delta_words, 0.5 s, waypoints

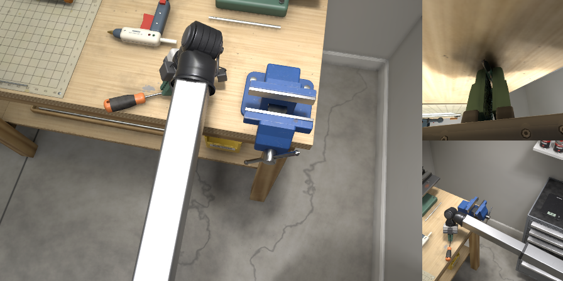R -127 770 447, -49 87 -10, 28 5 -96, 5. Camera 790, -3 93 37, 100 3 0

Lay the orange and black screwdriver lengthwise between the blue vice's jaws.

R left 1 up 41 away 1 tipaway 1 cw 1 close 5
